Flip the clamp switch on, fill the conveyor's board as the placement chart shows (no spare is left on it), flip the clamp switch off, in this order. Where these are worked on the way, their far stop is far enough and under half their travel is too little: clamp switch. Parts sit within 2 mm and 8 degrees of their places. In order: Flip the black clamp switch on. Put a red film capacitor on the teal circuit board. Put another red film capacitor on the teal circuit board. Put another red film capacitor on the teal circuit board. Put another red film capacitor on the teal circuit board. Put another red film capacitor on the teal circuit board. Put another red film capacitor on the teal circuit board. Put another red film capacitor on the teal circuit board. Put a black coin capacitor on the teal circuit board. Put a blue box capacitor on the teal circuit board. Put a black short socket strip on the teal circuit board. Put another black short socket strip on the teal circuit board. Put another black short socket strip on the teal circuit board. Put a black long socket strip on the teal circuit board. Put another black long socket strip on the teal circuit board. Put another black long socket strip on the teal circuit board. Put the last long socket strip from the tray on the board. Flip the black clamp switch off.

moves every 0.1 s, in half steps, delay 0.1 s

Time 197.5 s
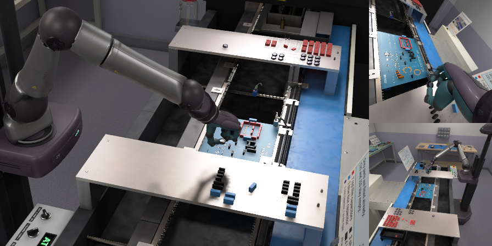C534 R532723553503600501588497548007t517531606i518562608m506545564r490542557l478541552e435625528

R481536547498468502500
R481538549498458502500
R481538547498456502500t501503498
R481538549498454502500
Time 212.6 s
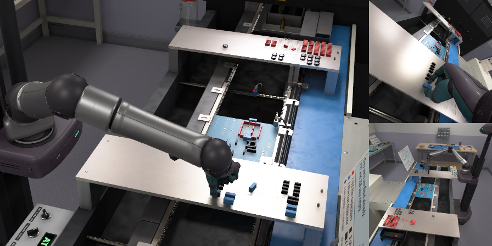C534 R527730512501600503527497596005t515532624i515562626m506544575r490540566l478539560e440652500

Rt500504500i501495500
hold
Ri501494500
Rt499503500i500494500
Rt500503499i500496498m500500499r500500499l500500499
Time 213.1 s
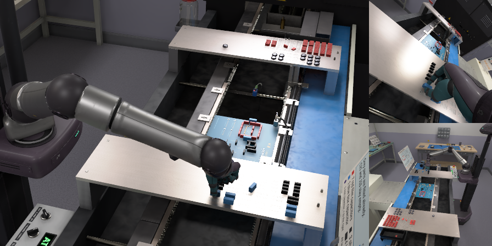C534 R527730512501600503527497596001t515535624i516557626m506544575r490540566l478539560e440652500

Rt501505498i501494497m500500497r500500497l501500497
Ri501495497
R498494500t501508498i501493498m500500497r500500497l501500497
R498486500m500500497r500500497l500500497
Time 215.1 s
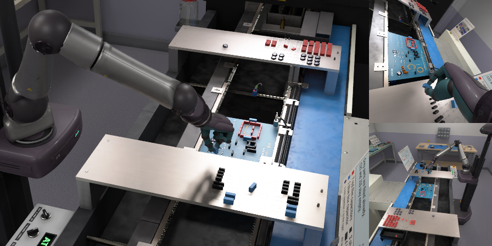C534 R527721549503600502585497552000t515536625i516556626m506544567r490541560l478540554e429624523

R499502573500546498500
R499506571500546498500
R498510567500544498500
R497514561500542498500e510482620
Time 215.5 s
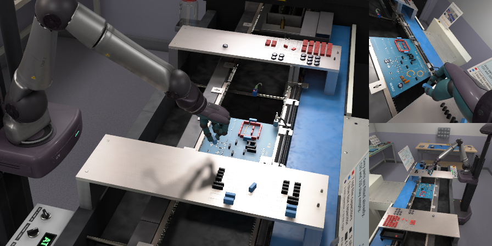C534 R527722561503600501596497527000t515536625i516556626m506544567r490541560l478540554e430618541

R498520555500540500500e512492620
R498524551500538500500e515500623
R497530547500538500500e514510629
R499536545500540498500e513520638
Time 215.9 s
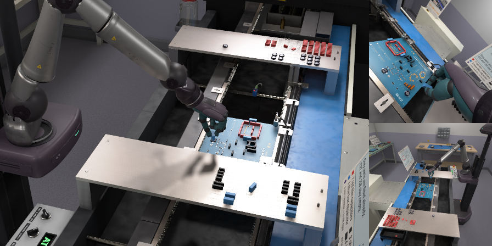C534 R527726571503600501600497503000t515536625i516556626m506544567r490541560l478540554e432616561

R498544541498542498500e513534648
R500552540498542498500e514548654
R500558540498538498500e513560650
R500570536500526498500
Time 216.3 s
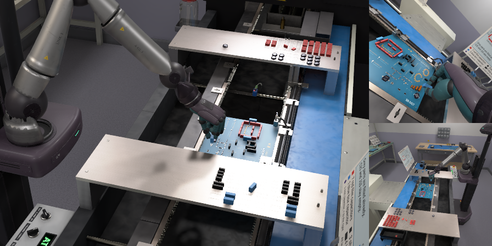C534 R527734578504600500598496479000t515536625i516556626m506544567r490541560l478540554e434621585

R499578531
R497572517
R497556509
R496534503
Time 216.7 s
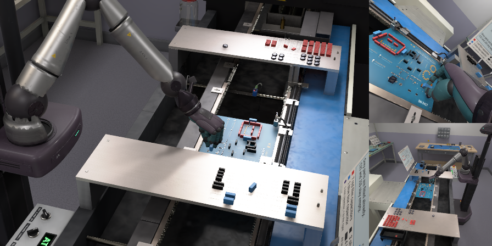C534 R528747583504600499596496471000t515536625i516556626m506544567r490541560l478540554e439631601

hold
hold
Rt502507498i501493498m500500499r500501499l500500499
hold
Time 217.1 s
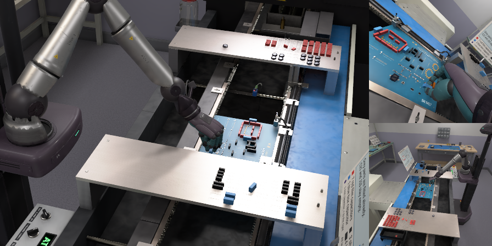C534 R527750584504600499596496471000t515536625i516556626m506544567r490541559l478540554e441634603

hold
hold
R497498496
hold
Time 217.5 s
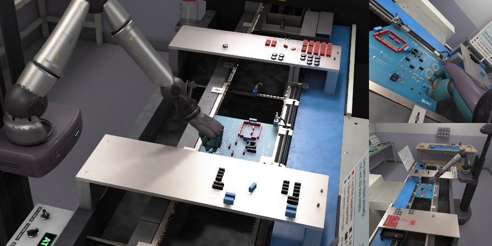C534 R527750584504600499596496471000t516536624i516556626m506544566r490542559l478540553e441634603

R497496496
hold
hold
hold
R498502498500498502500
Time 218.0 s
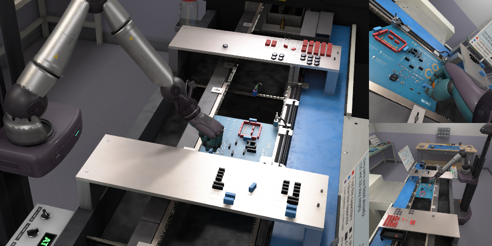C534 R527750583504600499596496471000t516536624i516556626m506544566r490542559l478540553e441633603

R498506498501498504500
R498510498501498504500
R498514500
R498512500
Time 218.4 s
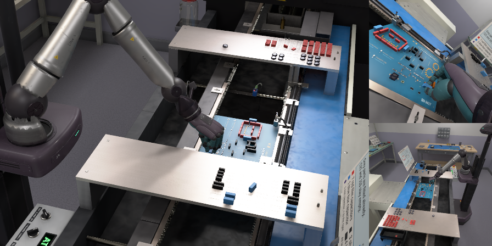C534 R527751583502600499596498472000t516536624i516556626m506544566r490542559l478540553e442633601

R498510500
R498506500
R498506498t500507498
R498504498
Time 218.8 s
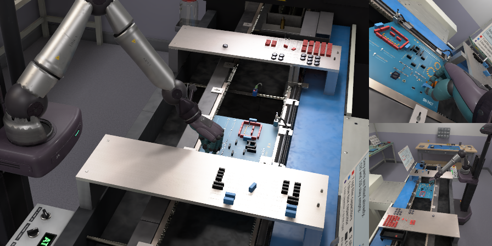C534 R527753584502600499596498472000t516536624i516556626m506544566r490542559l478540553e444635602

hold
R498500498
R497500496
R499500496
hold
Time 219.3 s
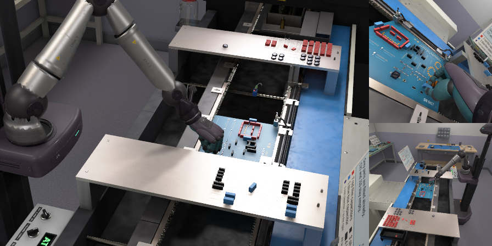C534 R527754583502600499596498472000t515536624i516556626m506544566r490542559l478540553e444635602

R500500500
R498500502
R496500503
R494500501
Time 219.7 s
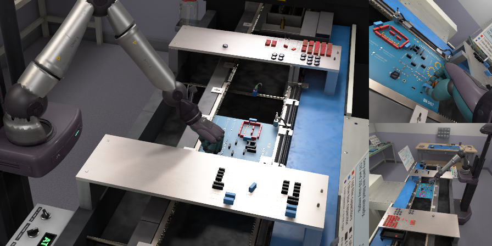C534 R528754583502600499596498472000t515536624i516556626m506544566r490542559l478540553e444635602

hold
R493500497
hold
R497498494
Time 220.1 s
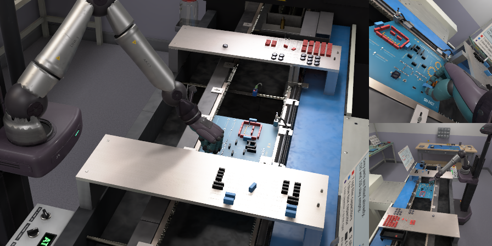C534 R527754584502600499596498472000t515536624i516556626m506544566r490542559l478540553e444635602

R499498496
hold
R500500500
R498502500
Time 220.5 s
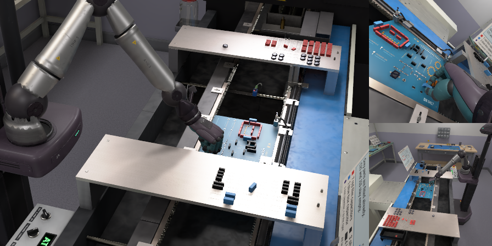C534 R527754583502600499596498472000t515536624i516556626m506544566r490542559l478540553e444635602

hold
hold
hold
Rt501506499i501495499
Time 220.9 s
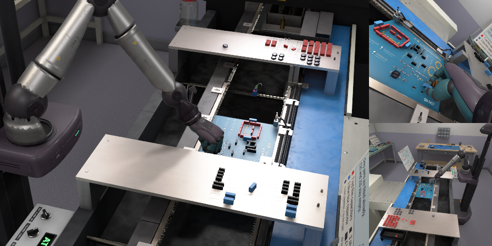C534 R527755583502600499596498472000t515536624i516556626m506544566r490542559l478540553e444636602

R498500498t500502500i500498500
Rt500499500i500501500
Rt500496499i500503499
R498494498t500495499i499505499
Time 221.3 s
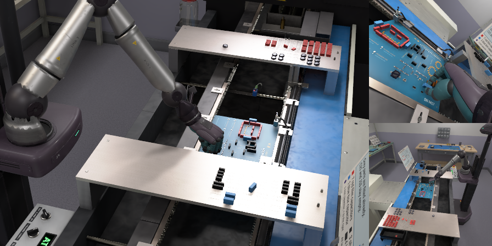C534 R527755583502600499596498472000t515535625i516557627m506544566r490542559l478540553e444636602

R498486498t500493500i499508499m500499503r500499503l500499502
R498468498t500497500i499505500m500498504r500498503l500499504
R497450496m500498504r500498504
R500424484m500499503r500499503l501500504
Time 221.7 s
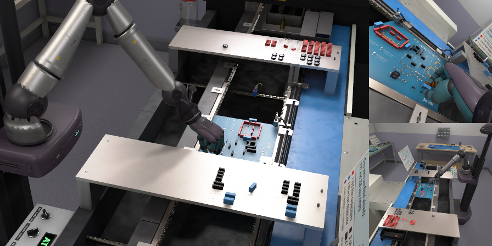C534 R527753583502600499596498472009t515529624i515564625m507543569r490541561l478539555e443634601

R499404470i500499500m500500502l501500502
R501392451m500500502r500500502l501500502
R501390439m500501502
R504400420r500500502l500500501
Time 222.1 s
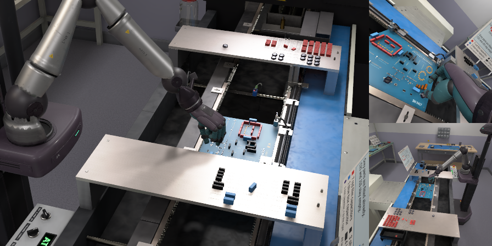C534 R528738579502600499596498472008t515530624i515564626m507542572r490539564l479539559e436626594

R506414406r500501501
R505438390m499501501
R506458380
R505478374m500501501
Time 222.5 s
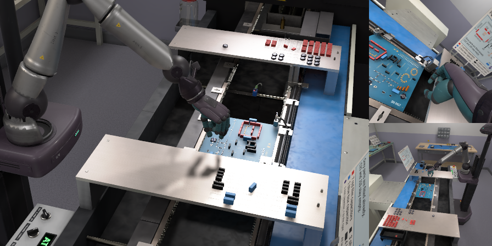C534 R529723564502600499596498472009t515530624i515564626m507543573r491540566l479539560e431618579

R506490372500498498500
R506500380
R506506396
R503516427
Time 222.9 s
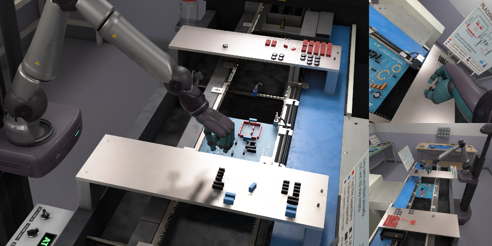C534 R531721543502600499596497473009t515530624i515564625m507544574r491540566l479539560e433617563

R501524455
R497520480
hold
hold
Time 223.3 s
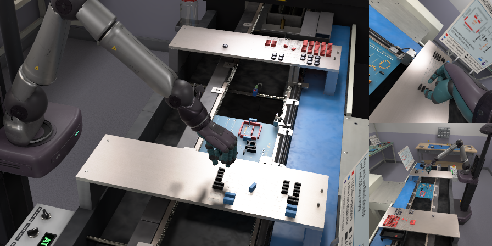C534 R532724533503600499596497473009t515530624i515564625m507544574r491540566l479539560e436618556

hold
hold
R498510498500502500500t500499500i500502500
R496520499
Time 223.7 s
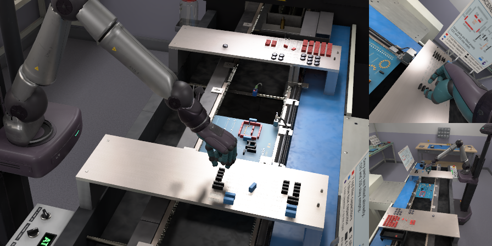C534 R531725533503600499596497473009t515530624i515564625m507544574r491540566l479539560e436618555

R496526499500502500500i500501500
R498524498
R498520498
R498516500
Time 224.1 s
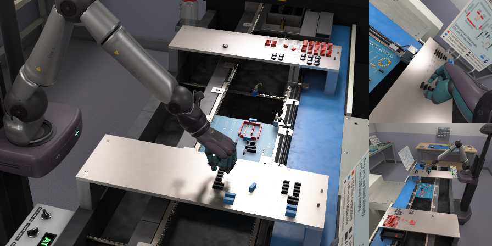C534 R531729532503600499596497472011t515529624i515565625m507544574r491540566l479539560e438619556

hold
hold
R498500498
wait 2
Rt500504500i500495500
hold
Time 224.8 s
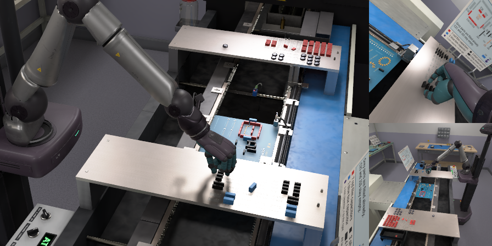C534 R531731533503600499596497472011t515529624i515565625m507544574r491540566l479539560e440620555

Rt500504500i500494500
Rt500501500
Rt500503499i501495498m500500499l500500499
Rt500505499i501494498m500500497r500500497l500500497
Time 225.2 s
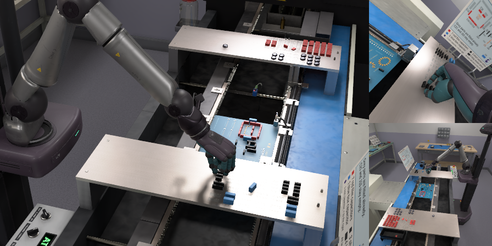C534 R531731532503600499596497472006t515531624i515561626m507544574r491540566l479539560e439620555

Rt500507498i501494498
R496494499m500500497r500500497l501500497
R498488498m500500497r499500497l501501498
R498470500t501506499m500500497l501501498
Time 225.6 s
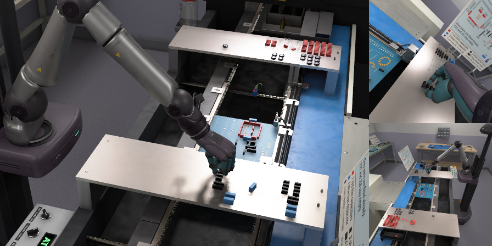C534 R531731532503600499596497472005t515532624i516560625m507544571r491540563l479539557e439620555

R499456506
R509450531m500500497r500501498l500501498
R518454562
R528468591
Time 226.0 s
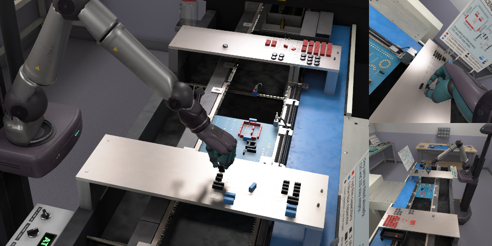C534 R532725534503600499596497472005t515531624i516560625m507544568r490541560l479540554e436618557

R535484608
R536502614
R535516612
R532540600
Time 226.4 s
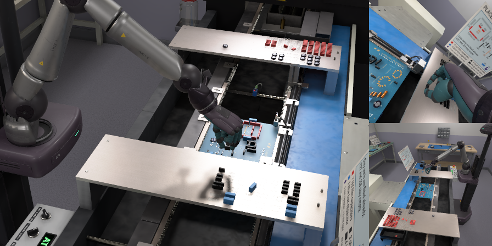C534 R538721554503600499596497472005t515532624i516560625m507544566r490541559l479541553e439620574

R528564587
R520590564500498500500
R513602545
R506604525
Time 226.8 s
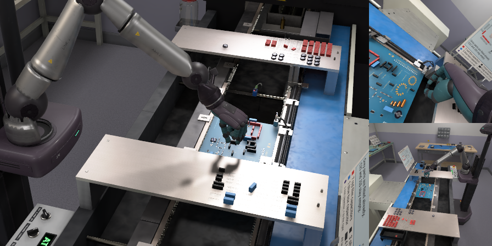C534 R543731567502600499596498472005t515532624i516560625m507544566r490541559l479541553e444626582

R502594516500500498500
R499574506
R498554502
R498530500
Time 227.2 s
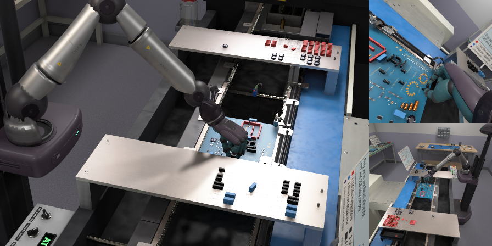C534 R544748571502600499596497473005t515532624i516560625m507544566r490541559l479541553e453635588

hold
hold
hold
R498504498
R498508500
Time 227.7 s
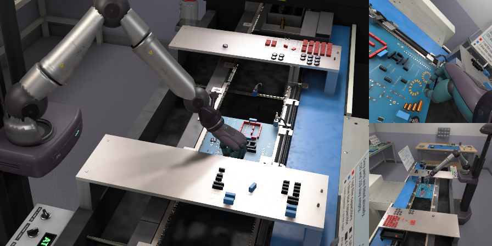C534 R544752571503600499596497473005t515532624i516560625m507544566r490541559l479541553e455638589

R498512500
R498512500
R498510498
R498508498
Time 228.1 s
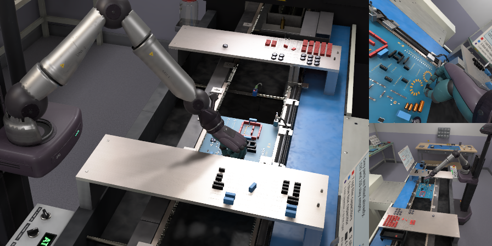C534 R544754571503600499596497473005t515532624i516560625m507544566r490541559l479541553e456639589

hold
R498502498
hold
R500500498
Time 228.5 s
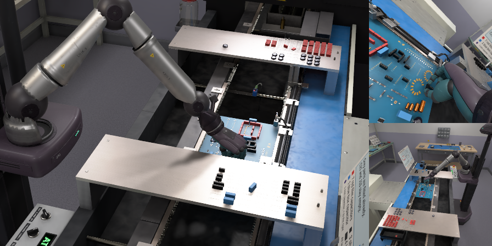C534 R544755571503600499596497473005t515532624i516560625m507544566r490541559l479541553e456640590

R500500498
R500500498
hold
R498498500
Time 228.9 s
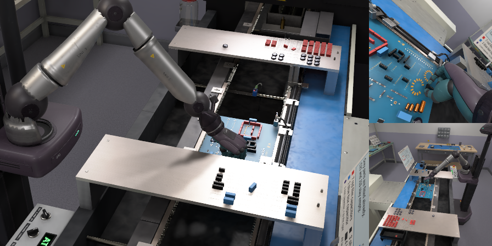C534 R544756571503600499596497473005t515531624i516560625m507544566r490541559l479541553e457640589

hold
R496498501
hold
R494498499t502507498i501495499
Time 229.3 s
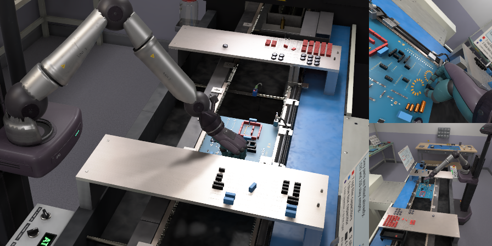C534 R544756571503600499596497473005t515531624i516560625m507544566r490541559l479541553e456640590

R495498497
hold
R499498496
hold
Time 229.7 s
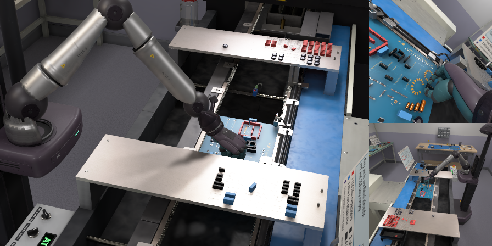C534 R544756571503600499596497473005t516533624i516561626m507544566r490541559l479541553e456640590

R500500498
R498502500
hold
hold
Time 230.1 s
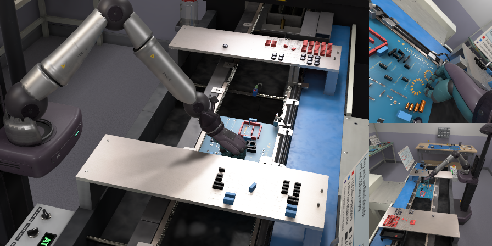C534 R544756571503600499596497473005t516532624i516561626m507544566r490541559l479541553e457640589

hold
R498500498t500504499i501495498
Rt500501500i500498500
Rt500499500i500501500
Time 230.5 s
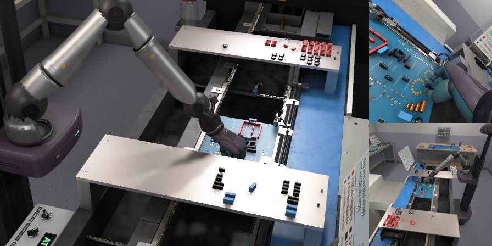C534 R544756571503600499596497473005t516532624i516561626m507544566r490541559l479541553e457640590

Rt500497500i499503500
R498494498t500496500i499504500
R498486498
R498468498t500499500i500504500m500500502r500500502l500500502
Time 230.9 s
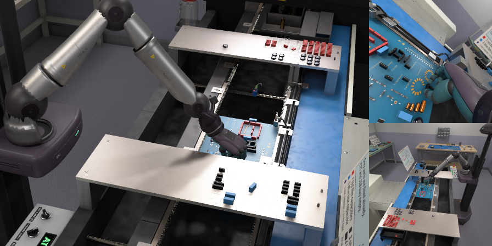C534 R544756571503600499596497473009t516529624i515563626m507544566r490541559l479541553e457640590

R496452499500498500500i500502499m500501503l500498503
R495442497500486500500t499500500i500501499m500501504
R495442495500474500500m499501503r500500502l501499504
R496446488502462500500
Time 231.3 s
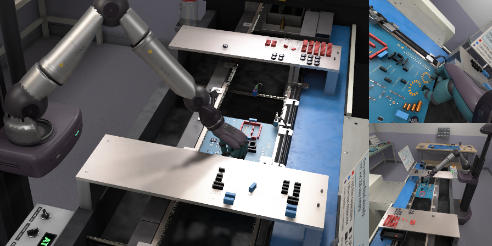C534 R544750571503600499597497475012t516528624i515566625m507545569r490541561l478539556e454636587

R496448488502456500500i500499500m500500502r500500502
R496448488502454500500r500500502l500500501
R495446491500454500500r500500502l500500501
R494446489500454500500m500500501r500500502
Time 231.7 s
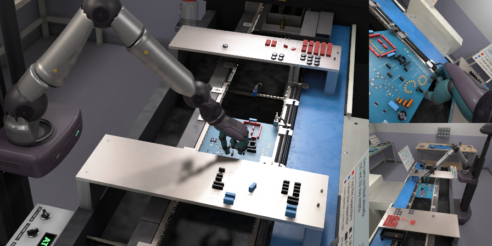C534 R544741570503600500600497499012t515528624i515566625m506545572r490541564l479539559e451628566

R494448487500452500500
R493450483502452500500m500499501r500499501
R493452481502452500500
R492454475502454500500m500499501
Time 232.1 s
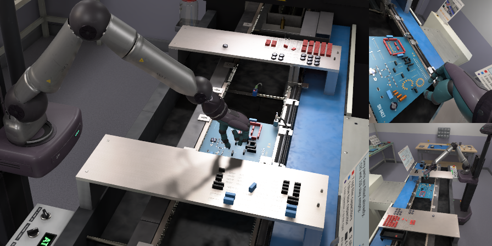C534 R543732568502600499596498527012t515528624i515566625m507544573r490541566l479539560e447627543

R489458471502454500500
R487464466502454500500
R486468462502452502500
R485474458502452502500
